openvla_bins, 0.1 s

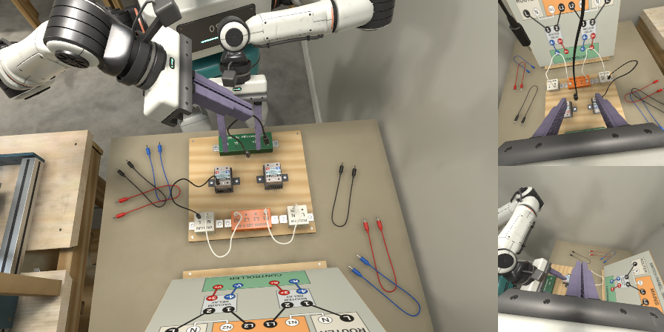R -10 -93 535, 72 23 66, 8 91 -41, 2. L -18 -52 784, 6 83 55, -100 7 -1, 70. Base. Camera 930, -2 -40 -91

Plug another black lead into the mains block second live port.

128 128 128 128 128 128 8 128 128 128 128 128 128 139 128 128 128
